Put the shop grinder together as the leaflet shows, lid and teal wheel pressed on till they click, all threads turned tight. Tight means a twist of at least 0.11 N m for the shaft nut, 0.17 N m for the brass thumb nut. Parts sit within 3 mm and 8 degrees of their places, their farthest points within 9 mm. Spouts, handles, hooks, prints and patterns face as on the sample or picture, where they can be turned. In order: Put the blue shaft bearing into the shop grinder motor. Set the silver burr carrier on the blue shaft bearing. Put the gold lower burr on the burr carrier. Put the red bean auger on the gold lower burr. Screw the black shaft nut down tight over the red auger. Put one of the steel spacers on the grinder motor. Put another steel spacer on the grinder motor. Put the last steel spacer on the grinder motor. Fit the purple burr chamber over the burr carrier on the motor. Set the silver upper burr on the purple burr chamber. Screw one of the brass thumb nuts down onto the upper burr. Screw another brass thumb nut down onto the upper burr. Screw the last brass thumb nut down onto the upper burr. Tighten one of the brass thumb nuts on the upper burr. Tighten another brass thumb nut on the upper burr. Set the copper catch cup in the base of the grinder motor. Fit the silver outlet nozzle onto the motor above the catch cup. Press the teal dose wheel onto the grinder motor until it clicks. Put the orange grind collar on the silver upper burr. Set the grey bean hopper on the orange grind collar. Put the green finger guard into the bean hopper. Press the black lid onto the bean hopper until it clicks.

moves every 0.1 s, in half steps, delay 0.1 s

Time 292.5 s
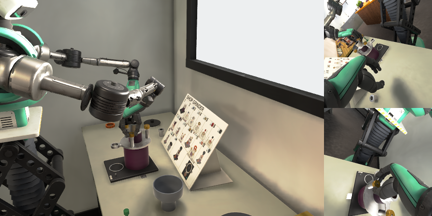C520 R465615486500600498400500505016t514531624i524561625m506563625r490540563l479539557e463554414 L454614574500600500506500600030t515476624i523431625m506431625r490460566l479461559e382551577

R499498502501540498500t506532486i497484494m500483492r500500497l500500498
R499498502500540500500t507533485i496483494m499482492r500500497l500500498
R499498502500540500500r500500497l500500498
R499498502500540500500t510534485l500501498
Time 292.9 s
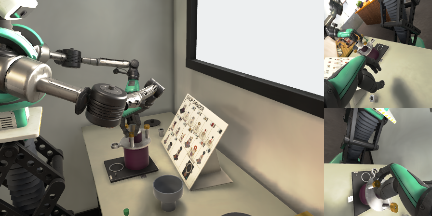C520 R465615486499600499405500533014t510532624i525560625m506563625r490540560l479539554e463555406 L454614574500600500506500600030t515476624i523431625m506431625r490460566l479461559e382551577

R499498504501540498500
R499498504501538498500t513534485r500501498l500501498
R500498503502530501500
R500498503502520501500
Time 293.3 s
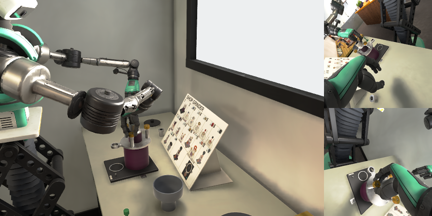C520 R465615486500600499417500556014t508532623i524559625m505563625r491540558l479540552e461556399 L454614574500600500506500600030t515476624i523431625m506431625r490460566l479461559e382551578

R500498503500516500500t515534485r499501499l500501499e500494487
R500498503501514498500
R500498503501514498500
R500498503500512500500t516534484i496484493r500502499
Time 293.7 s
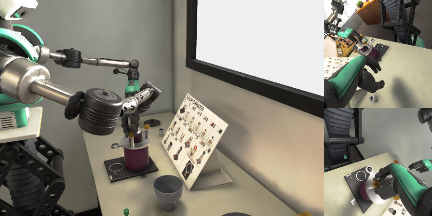C520 R465615486499600499424500565013t509532623i525559625m504561625r490541556l478542551e461555396 L454614574500600500506500600030t515476624i523431625m506431625r490460566l479461559e382551578

R500498503500510500500
hold
Rt517534484i496483492
R499500502500500500500
